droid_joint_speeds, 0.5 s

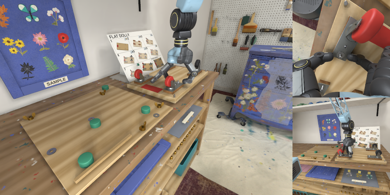R joints 37 36 -2 115 4 29 -54, 523 -338 45, 1 -1 -100, 98 20 1, 37, tips 0 -34 157, 30 124 158, 0 26 160, -30 121 160. Torso joints 498. Base. Camera 357 304 321, 42 -77 -48, -89 -46 -4

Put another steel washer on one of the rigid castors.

[-0.08, -0.16, -0.01, 0.00, -0.02, 0.16, 0.03, 0.77, 0.000, 0.009, 0.000, 0.000, 0.002, -0.003, 0.000, 0.000, 0.000, 0.000, 0.001, -0.002, 0.000, 0.000, 0.000, 0.000]
